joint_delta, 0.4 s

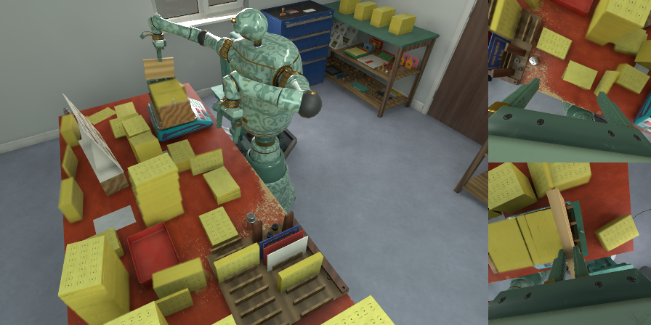R joints 134 101 -102 86 133 -138 49, 303 -661 397, 14 -4 -99, -21 -98 1, 14. L joints 122 60 -99 126 130 -106 100, 408 245 412, 24 0 -97, 1 -100 0, 110. Torso joints 387. Base. Camera 911 1103 1156, -41 -61 -68, -81 59 -4

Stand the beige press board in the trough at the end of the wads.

R525535422526417604433486 L501500500500502499500500 B500500500
